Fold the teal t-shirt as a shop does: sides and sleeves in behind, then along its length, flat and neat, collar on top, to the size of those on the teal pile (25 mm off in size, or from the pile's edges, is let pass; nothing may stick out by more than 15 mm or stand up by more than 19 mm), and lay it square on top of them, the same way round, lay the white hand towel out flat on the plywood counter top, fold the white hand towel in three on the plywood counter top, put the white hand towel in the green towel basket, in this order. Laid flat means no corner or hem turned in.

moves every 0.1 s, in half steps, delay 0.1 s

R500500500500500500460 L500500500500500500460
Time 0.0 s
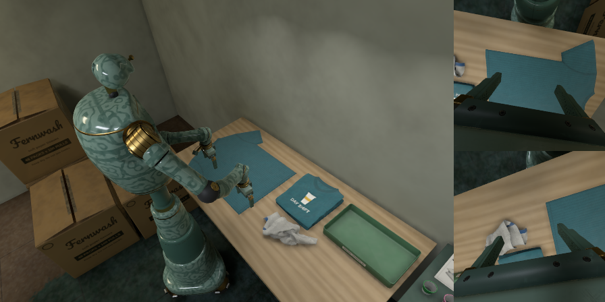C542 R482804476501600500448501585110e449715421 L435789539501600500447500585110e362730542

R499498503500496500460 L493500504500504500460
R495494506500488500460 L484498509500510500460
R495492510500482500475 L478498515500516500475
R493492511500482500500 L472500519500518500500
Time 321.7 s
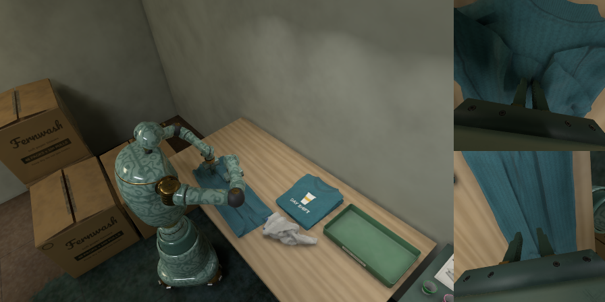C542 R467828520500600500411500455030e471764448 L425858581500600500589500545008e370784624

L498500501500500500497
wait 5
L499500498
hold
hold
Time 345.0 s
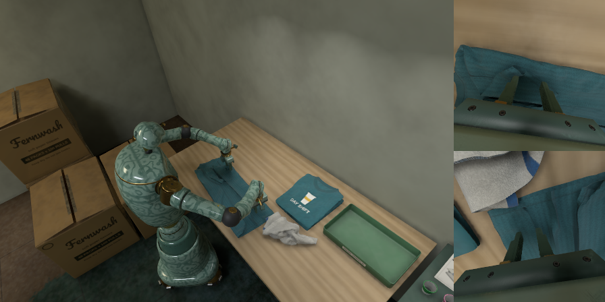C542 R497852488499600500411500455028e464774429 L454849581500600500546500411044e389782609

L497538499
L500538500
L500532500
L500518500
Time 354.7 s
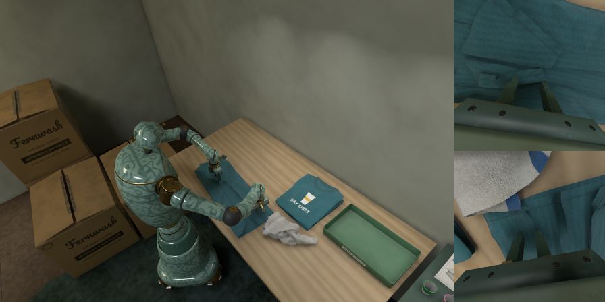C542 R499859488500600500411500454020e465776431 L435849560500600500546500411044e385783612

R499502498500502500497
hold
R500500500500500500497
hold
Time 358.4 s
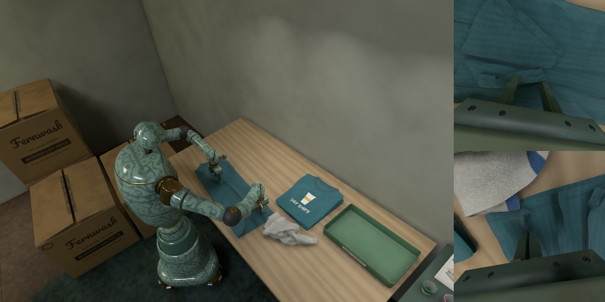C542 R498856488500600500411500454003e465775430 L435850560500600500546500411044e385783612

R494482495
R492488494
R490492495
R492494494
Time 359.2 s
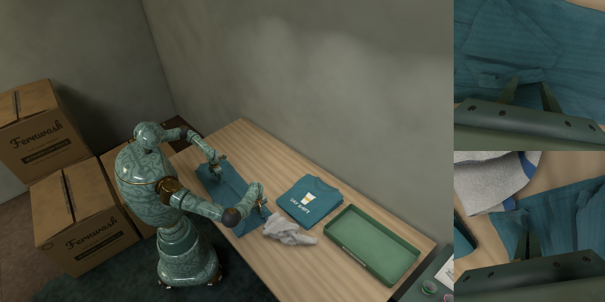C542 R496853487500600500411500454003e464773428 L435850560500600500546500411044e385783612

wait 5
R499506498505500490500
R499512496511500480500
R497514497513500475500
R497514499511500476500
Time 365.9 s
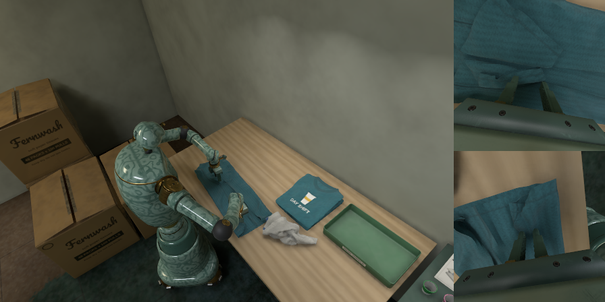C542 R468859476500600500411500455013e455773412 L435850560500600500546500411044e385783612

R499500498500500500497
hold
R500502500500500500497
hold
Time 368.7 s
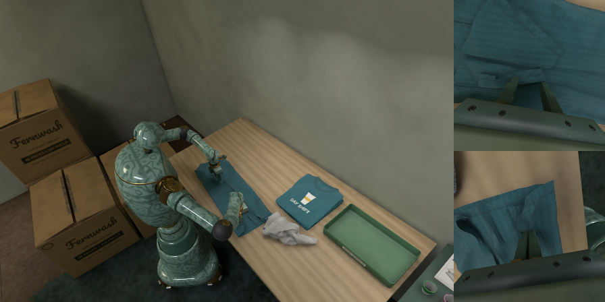C542 R468856476500600500411500455002e455772411 L435849560500600500546500411044e385783612

R508486504496500508500e512492513
R508492506493500513500
R508498504492500515500
R505506503491500518500
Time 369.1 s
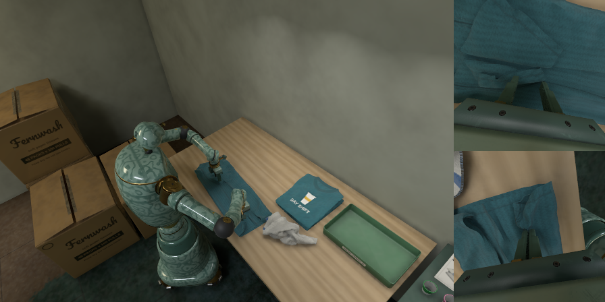C542 R470854477491600495411490455002e458771415 L435850560500600500546500411044e385783612

R503512503493500517500
R501514504493500513500
R500510500495500506500
hold
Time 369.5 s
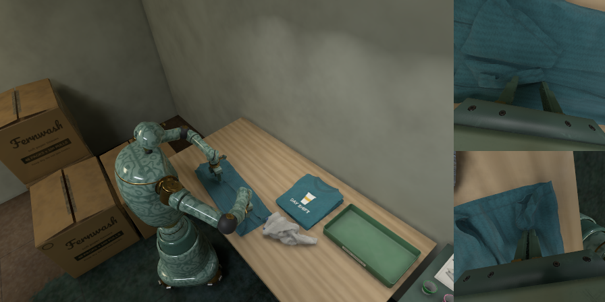C542 R471857477482598491413480456002e460773420 L435850560500600500546500411044e385783612

hold
hold
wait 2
R500498500500500500514
hold
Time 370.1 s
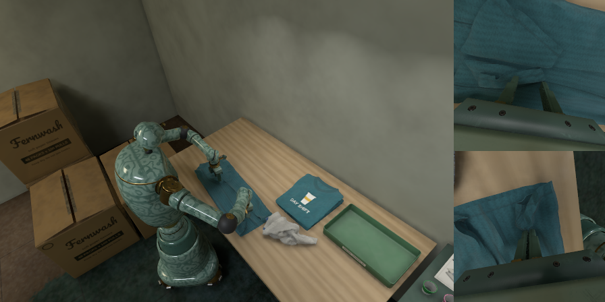C542 R470857477482598491413480456003e460773420 L435850560500600500546500411044e385783612

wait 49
R500500500
hold
hold
R503498503
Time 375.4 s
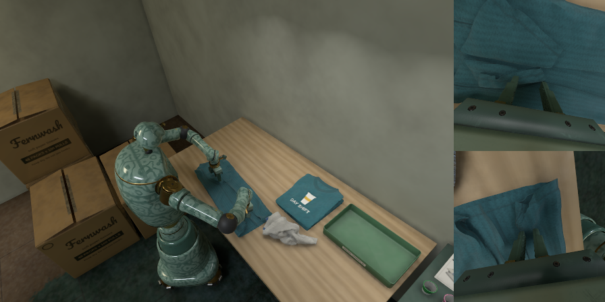C542 R471857477482598491413480456016e460773420 L435850560500600500546500411044e385783612

R508500506501500497500
R510500505
R510500505501500497500
R511498507503500495500
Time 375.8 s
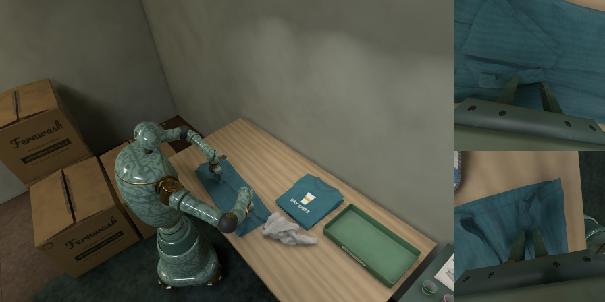C542 R473857478483598491413481455016e461773421 L435850560500600500546500411044e385783612

R511498507503500495500
R511500507503500495500
R511500507503500495500
R510500505503500495500
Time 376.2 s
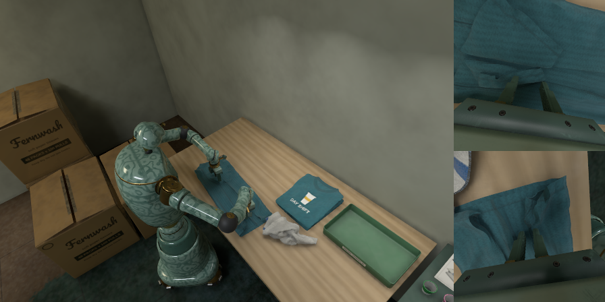C542 R475857480487599493412485455016e461773421 L435850560500600500546500411044e385783612

R510498505503500495500
R508498506505500494500
R508494504504500492500
R507482502503500491500
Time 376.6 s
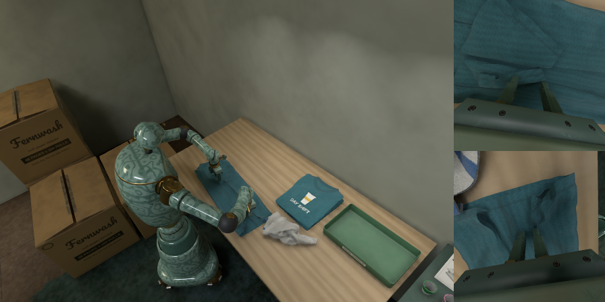C542 R477857481492600496411491455016e461773421 L435850560500600500546500411044e385783612

R505472503505500490500
R504470499505504490500
R501472497505512490500
R498476494503522495500
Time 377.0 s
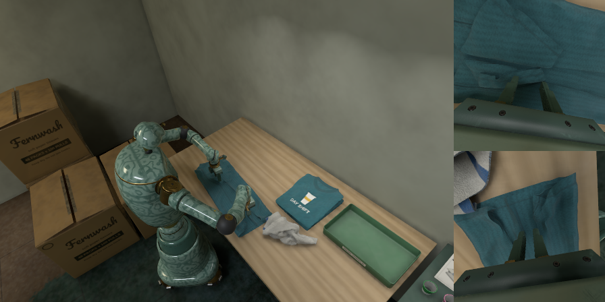C542 R478850481499600500409499458016e459770417 L435850560500600500546500411044e385783612

R495480491500532500500
R492482488500536500500
R488484483500534500500
R483486480500532500500
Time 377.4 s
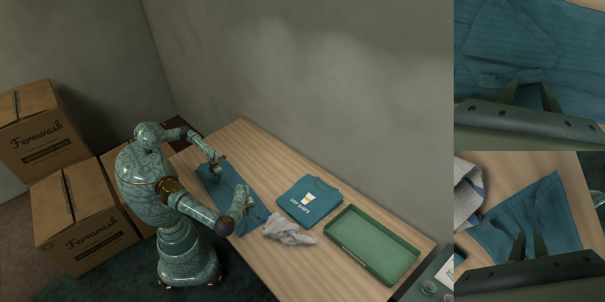C542 R477847478500600500402500482016e457768413 L435850560500600500546500411044e385783612

R483488478498532501500
R480488477498530501500
R480490477500526500500
R480494477500524500500
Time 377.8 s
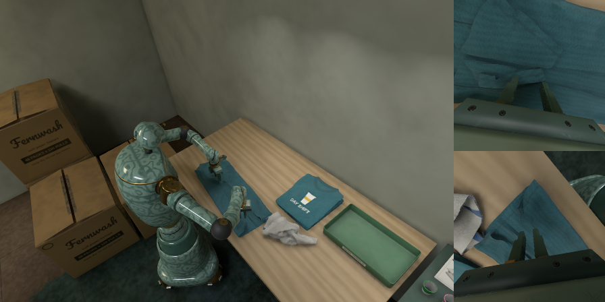C542 R473844474500600500400500505016e454766408 L435850560500600500546500411044e385783612

R480494477501522502500
R481494481500520500500
R485496484500516500500
R491498490500510500500
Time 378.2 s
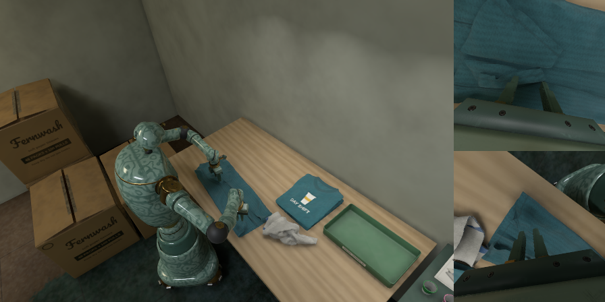C542 R469843469500600500402500520016e450764404 L435850560500600500546500411044e385783612

hold
hold
R500500500
R499500498500502500529 L497500497
R494504495500514500500 L493500483
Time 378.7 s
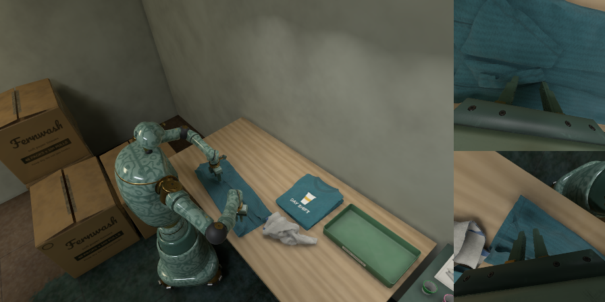C542 R469843469500600500403500522016e450764403 L435850560500600500546500411044e385783612

R491508492500526500500 L489500466
R488512489498530501500 L487502458
R488512489498532501500 L487502458
R488510489500532500500 L485502459
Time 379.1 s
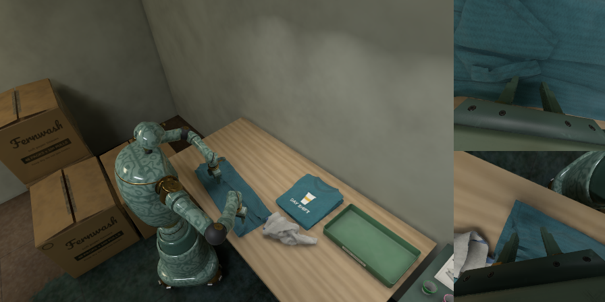C542 R467845467500600500409500541045e449764402 L433850553500600500546500411044e388784608

R488510489500532500500 L485502459
R490510488500532500500 L485502459
R491510490500532500500 L488502460
R489510491500532500500 L487500458
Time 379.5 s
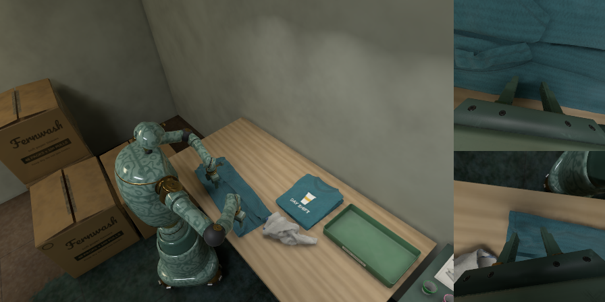C542 R465848464500600500422500562045e447764401 L430851544500600500546500411044e391785603

R488510489500532500500 L485500459
R488510489500530500500 L485502459
R489510491500530500500 L485502459497500499500
R489512491500532500500 L487502458
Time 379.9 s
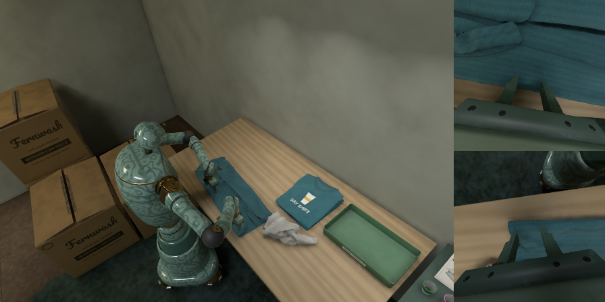C542 R462850462500600500439500579045e446764399 L427851535500600500546500411044e394786598

R491512490500530500500 L488504462
R494522494500518500500 L492516475
R497532499 L496528493
R498532501 L498532501
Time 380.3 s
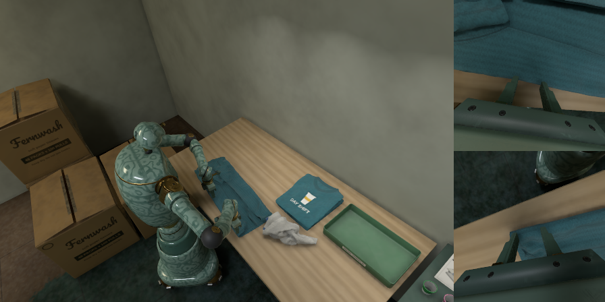C542 R461855461500600500454500589045e446765400 L424854528500600499546499411044e395789594

R498528501 L501530502
R500516500500500500500
R499500498 L497500499
R499476498 L500474500
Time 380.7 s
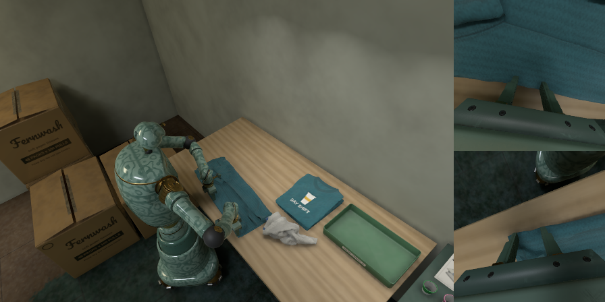C542 R461859461500600500454500589045e446767401 L424858528500600499547499411044e394791593

R497452505 L498450507
R482462531 L482460531
R467486556e531514532 L466486561
R463498570e542524548 L462500574
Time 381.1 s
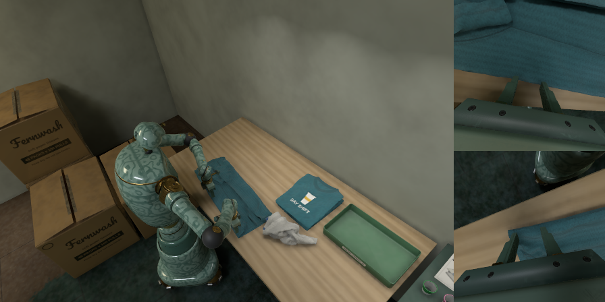C542 R458852465500600500454500589045e449766403 L422851533501600499546499411044e392786601

R463498570e541528552 L462500574
R461498569 L460500573
R461500564 L462502566
R476516539 L475516541
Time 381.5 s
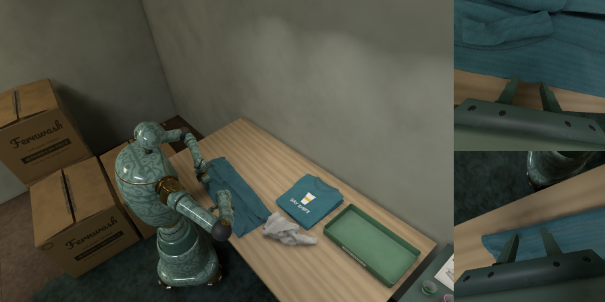C542 R450852481500600500454500589045e457773415 L414851549501600499546499411044e381785615

R491530511 L491530513501500502500e480524502
R499534498 L500534500
R500528500 L499528498
R498516501 L498516501
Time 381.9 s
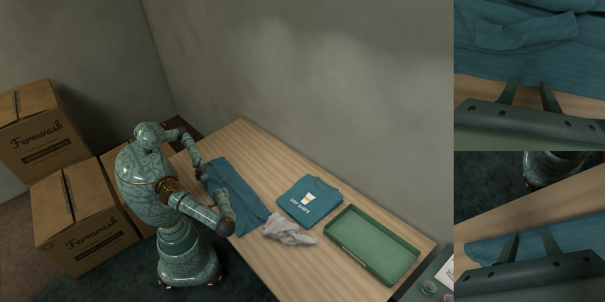C542 R448858484500600500454500589045e458777418 L412857552500600499546499411044e378789615

R500500500 L500502500
R499476498 L500474500
R497452503 L497450505
R482462531 L482462531
